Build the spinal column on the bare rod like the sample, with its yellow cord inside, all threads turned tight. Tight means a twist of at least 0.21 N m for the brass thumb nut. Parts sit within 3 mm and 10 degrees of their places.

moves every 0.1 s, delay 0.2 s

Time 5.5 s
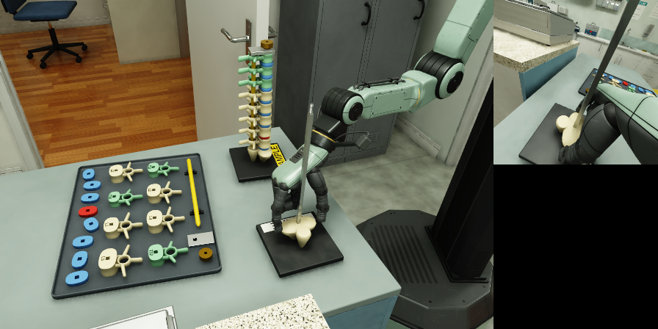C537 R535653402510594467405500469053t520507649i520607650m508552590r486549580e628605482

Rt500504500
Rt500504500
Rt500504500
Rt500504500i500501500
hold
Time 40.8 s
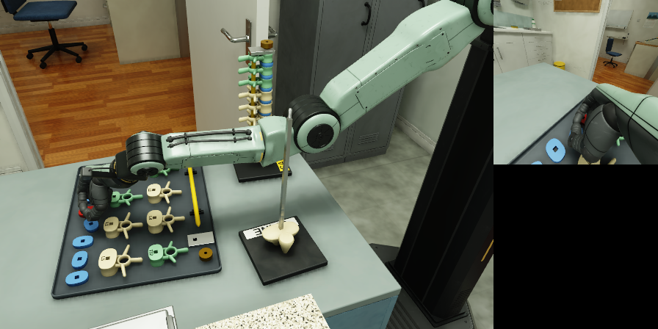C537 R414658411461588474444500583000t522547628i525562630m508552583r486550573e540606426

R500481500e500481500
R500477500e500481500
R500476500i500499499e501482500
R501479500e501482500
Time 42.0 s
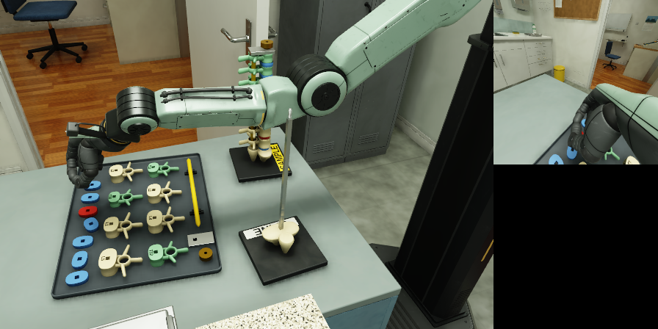C537 R414634411461588474444500583000t522547628i525562630m508553583r486550573e540584426

R500482500e500481500
R500481500e500481500
R500481500e500481500
R500482500e500481500
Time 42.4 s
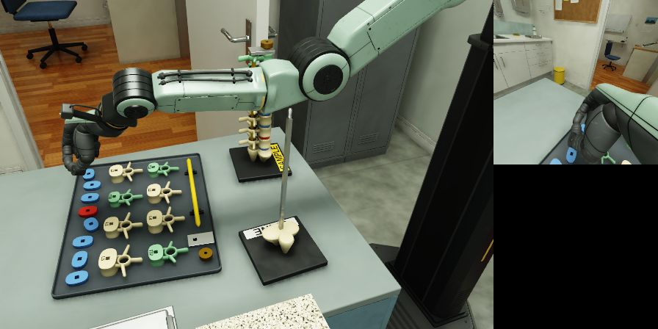C537 R414625411461588474444500583000t522547628i525562630m508553583r486550573e540575426

R500482500e500481500
R500481500e500481500
R500481500e501481500
R500481500e500481500
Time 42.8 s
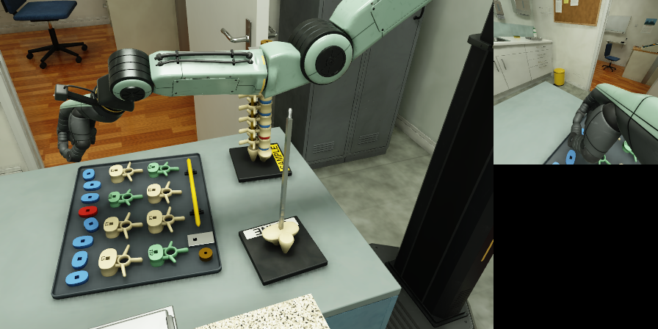C537 R414616411461588474444500583000t522547628i525562630m508553583r486550573e540565426

R501481500e500481500
R501482500t500502500e501480500
R500485500e500479500
R500491500e500485500
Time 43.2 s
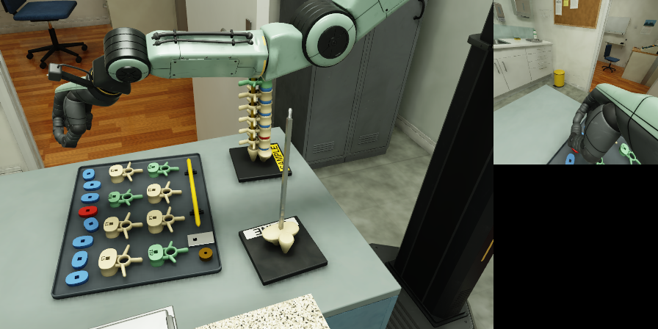C537 R414608411461588474444500583000t522547628i525562630m508553583r486550573e540558426

R500496500
hold
hold
hold
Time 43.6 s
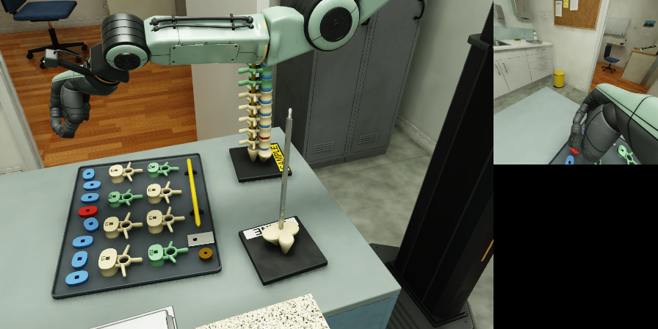C537 R414604411461588474444500583000t522547628i525563630m508553583r486550573e540552426

hold
R509497500500496500500
R518494500500492500500
R525494500500490500500t500501499
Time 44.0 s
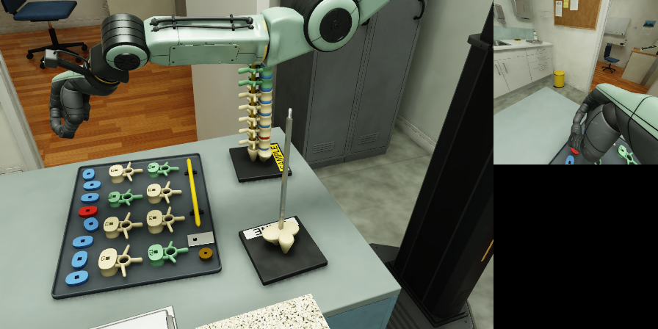C537 R416603411462588473442500581000t522547628i525563630m508553583r486550573e542555427

R529493499500488500500
R531493499500488500500
R534492498500487500500
R538491498500485500500
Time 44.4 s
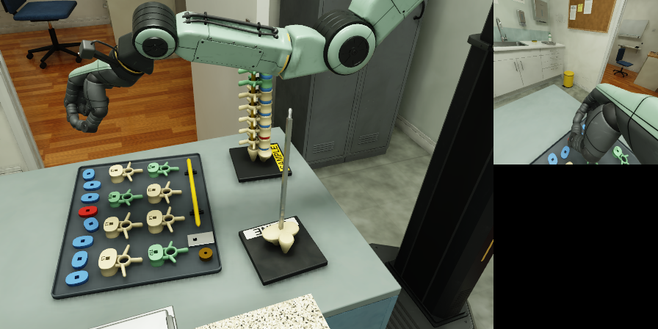C537 R426601411466588468431499572000t522547628i525563630m508553583r486550573e551565430

R543490499499484499500
R547489498499483499500
R549488497500482499500
R550488497500482499500
